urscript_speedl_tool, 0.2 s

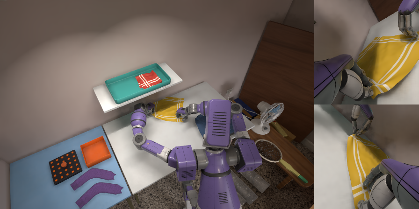R 155 1302 1020, 0 100 0, -69 0 73, 34, tips 15 22 124, 21 71 125, 4 71 125, -13 71 122. L -83 1286 1080, 8 99 12, -57 14 -81, 0, tips 16 -39 125, 22 -52 126, 9 -52 126, -13 -47 122. Base. Camera 1329, -3 74 67, 100 3 0

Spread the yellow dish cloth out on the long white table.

speedl(in_tool([0.000, 0.015, 0.026, 0.00, 0.00, 0.00]), a=5) # right
rq_move(166) # right
set_thumb([0.000, 0.000, 0.000]) # right
set_index([0.000, 0.000, 0.000]) # right
set_middle([0.000, 0.000, 0.000]) # right
set_ring([0.000, 0.000, 0.000]) # right
speedl(in_tool([0.000, 0.000, 0.000, 0.00, 0.00, 0.00]), a=5) # left
rq_move(255) # left
set_thumb([0.000, 0.000, 0.000]) # left
set_index([0.000, 0.000, 0.000]) # left
set_middle([0.000, 0.000, 0.000]) # left
set_ring([0.000, 0.000, 0.000]) # left
set_base([0.000, 0.000, 0.00])
